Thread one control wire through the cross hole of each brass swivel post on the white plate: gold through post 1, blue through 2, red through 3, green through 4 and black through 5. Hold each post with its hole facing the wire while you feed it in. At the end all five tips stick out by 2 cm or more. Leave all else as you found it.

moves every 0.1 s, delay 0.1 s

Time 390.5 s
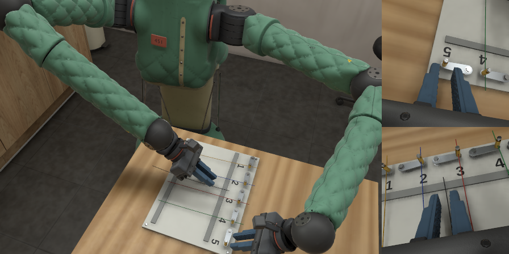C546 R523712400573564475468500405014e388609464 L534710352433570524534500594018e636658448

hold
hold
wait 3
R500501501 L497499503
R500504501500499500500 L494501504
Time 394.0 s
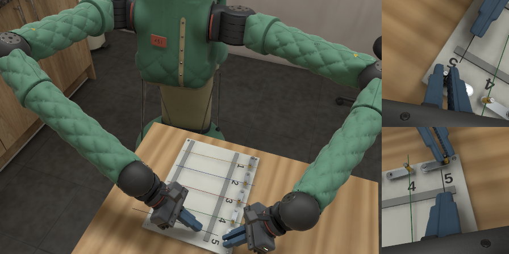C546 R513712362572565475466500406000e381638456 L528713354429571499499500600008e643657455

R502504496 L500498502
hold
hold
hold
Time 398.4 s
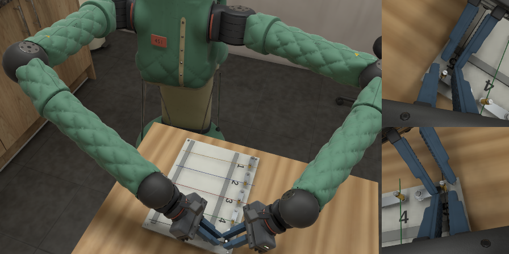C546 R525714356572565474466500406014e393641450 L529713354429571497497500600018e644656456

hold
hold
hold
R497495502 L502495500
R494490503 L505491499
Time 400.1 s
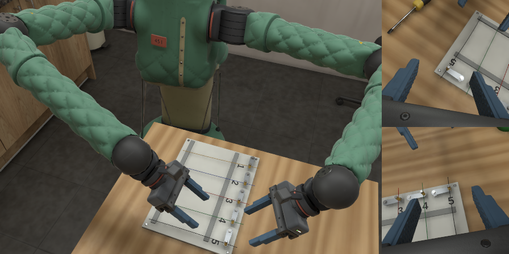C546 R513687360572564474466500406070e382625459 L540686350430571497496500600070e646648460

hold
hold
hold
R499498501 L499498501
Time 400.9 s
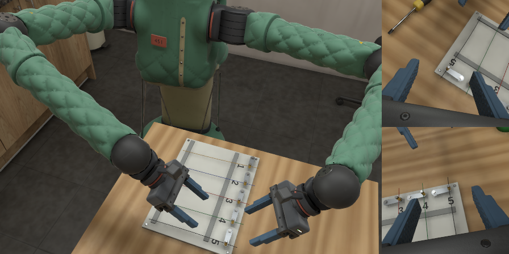C546 R513687360572564474466500406070e381625459 L540686350430571498497500600070e646648460

hold
hold
hold
hold
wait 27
done
